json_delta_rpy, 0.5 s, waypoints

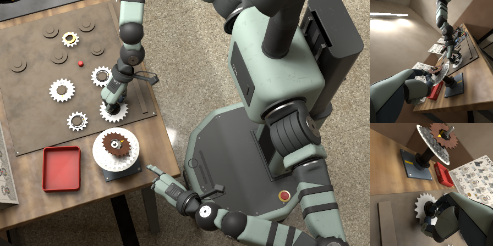R 459 -122 867, -1 0 -100, 88 48 -1, 5, tips 14 27 91, 15 51 91, 6 36 61, -8 34 55. L 419 183 980, 26 -39 -88, -49 73 -47, 0, tips 27 -65 79, 24 -92 102, 4 -34 54, -8 -32 49. Base. Camera 509 588 2453, -13 -35 -93, -95 32 1

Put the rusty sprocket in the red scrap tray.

{"right": {"position": {"x": -5.1, "y": -2.5, "z": 12.0}, "thumb": {"thumb_x": 0.1, "thumb_y": 0.2, "thumb_z": 0.0}, "index": {"index_x": 0.0, "index_y": 0.1, "index_z": 0.0}, "middle": {"middle_x": 0.0, "middle_y": -0.2, "middle_z": 1.5}, "ring": {"ring_x": 0.0, "ring_y": 0.0, "ring_z": -0.2}}, "left": {"position": {"x": -0.3, "y": 0.0, "z": 0.4}, "rotation": {"roll": -0.5, "pitch": -0.2, "yaw": 0.4}, "thumb": {"thumb_x": 0.6, "thumb_y": -0.6, "thumb_z": 0.4}, "index": {"index_x": 0.1, "index_y": -0.2, "index_z": 0.6}, "middle": {"middle_x": 0.0, "middle_y": 0.0, "middle_z": -0.1}, "ring": {"ring_x": 0.0, "ring_y": -0.1, "ring_z": 0.6}}, "base": {"forward": -0.2, "left": 0.0, "turn_left": 0.0}}
